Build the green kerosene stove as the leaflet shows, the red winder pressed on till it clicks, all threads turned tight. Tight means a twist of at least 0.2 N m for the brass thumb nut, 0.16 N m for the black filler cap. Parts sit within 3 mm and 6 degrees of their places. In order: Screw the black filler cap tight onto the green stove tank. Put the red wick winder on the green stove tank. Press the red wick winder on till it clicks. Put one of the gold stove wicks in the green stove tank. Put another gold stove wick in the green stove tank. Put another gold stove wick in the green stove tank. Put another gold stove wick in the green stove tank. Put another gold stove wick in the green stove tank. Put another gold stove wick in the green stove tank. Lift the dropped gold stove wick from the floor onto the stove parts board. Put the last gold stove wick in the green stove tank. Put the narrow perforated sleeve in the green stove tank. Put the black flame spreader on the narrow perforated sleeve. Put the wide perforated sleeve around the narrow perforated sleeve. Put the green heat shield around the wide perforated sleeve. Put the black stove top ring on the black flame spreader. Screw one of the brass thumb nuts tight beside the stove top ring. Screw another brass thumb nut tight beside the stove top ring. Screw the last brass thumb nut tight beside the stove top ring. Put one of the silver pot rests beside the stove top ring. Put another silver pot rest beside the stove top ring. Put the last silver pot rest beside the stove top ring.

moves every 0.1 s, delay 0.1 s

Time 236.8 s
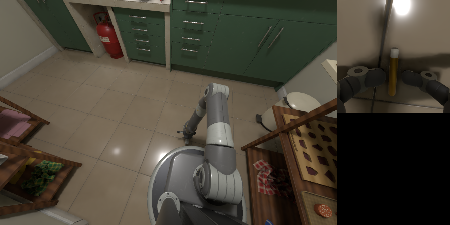C557 R546774353500600503513497599021t500476657i530622660m500521660r470624657e561608350

hold
R500501500500498500500t500504500i500503497m500495500
R500501500500496500500
R500501501500499500500t500504501m500495500
R500501501500502500500t500504501m500495500
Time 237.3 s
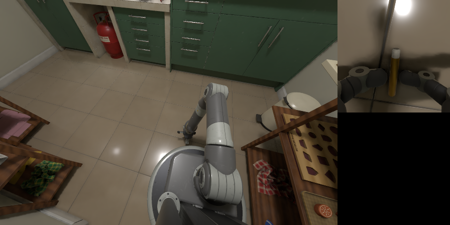C557 R546774353500600503510497599015t500479657i530621660m500517660r470624657e561607350

R500501501500502500500m500495500
Rt500504500m500495500
R500501501t500504500m500495500
Rt500500499m500499500
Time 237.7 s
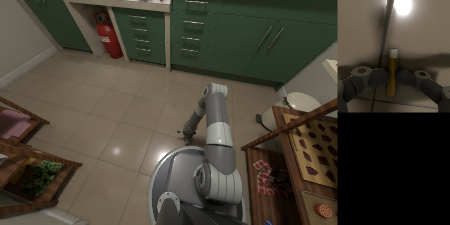C557 R546774353500600502512498599008t500481658i530621660m500512660r470624657e560607350

Rt500501499i500503498m500497498r500498502
Rt500503498i500499501m500494496r500493506
Rt500504498i500494505m500493496r500493506
Ri500492506r500492506
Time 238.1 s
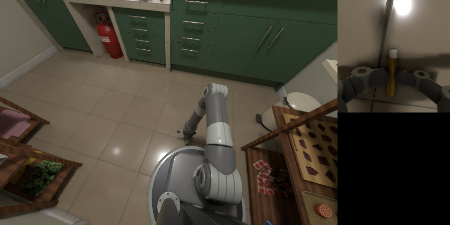C557 R546774353500600502512498599006t500481657i530621660m500511660r470621660e560607350

Rt500503499i500492506m500496498r500492506
Ri500496503r500492506
Ri500495504r500492505
R500500498i500496503r500494504
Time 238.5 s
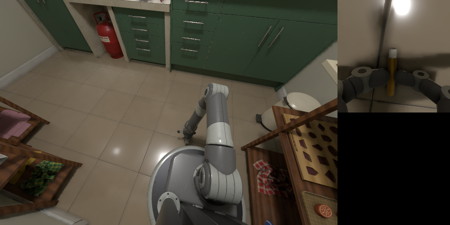C557 R546774354500600503512497599005t500482657i530615665m500510659r470615665e561607350

R500499498i500499501
R500498498t500503499i500501499r500495503
R500496499
R500493500
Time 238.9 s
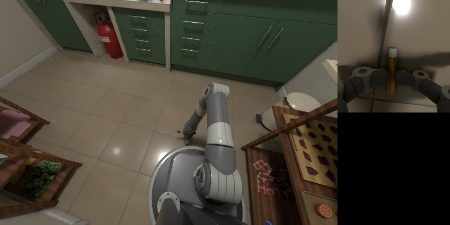C557 R546773353500600503512497599004t500482657i530613667m500510659r470610668e561607350

R500491500t500504499i500501499m500495498r500496502
R500490500i500501499m500494498r500495503
R500489499t500505498i500499500m500493497r500493504
R500486500m500492496r500493504
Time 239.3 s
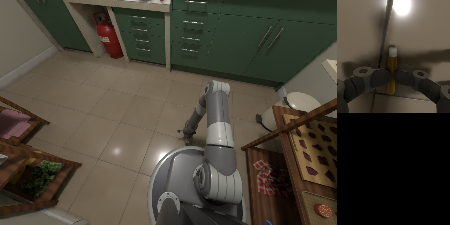C557 R546769353500600503512497599004t500483658i530609669m500510660r470605671e560603350

R500485500i500501499r500493504
R500490500i500502498r500494503
hold
hold
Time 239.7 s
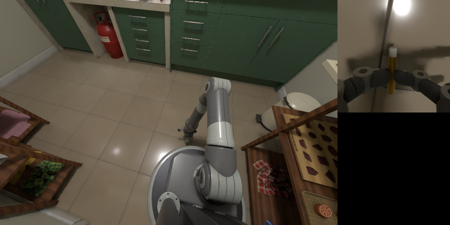C557 R546764353500600503512497599004t500483658i530603673m500510660r470597675e559597349

R500487500
R500473500
R500461501t500505497r500498501
R500455500
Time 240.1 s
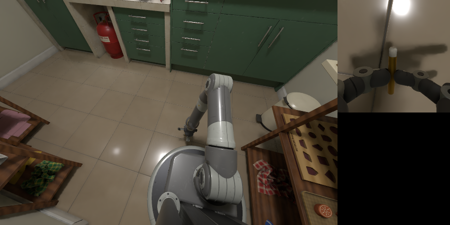C557 R546756353500600503512497599004t500483658i530602674m500510660r470596676e558591348

R500451500
R499451500
R498451500499499499500
R495452499499496499500
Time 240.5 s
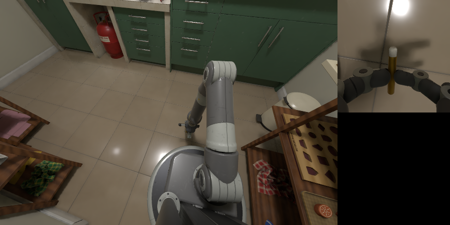C557 R546735353500600503512497599004t500483658i530602674m500510660r470595676e549570341

R489452499499493500500e453461468
R484453498499489500500e453464464
R477455498500484499500e455468461
R472459497499480499500e461472461
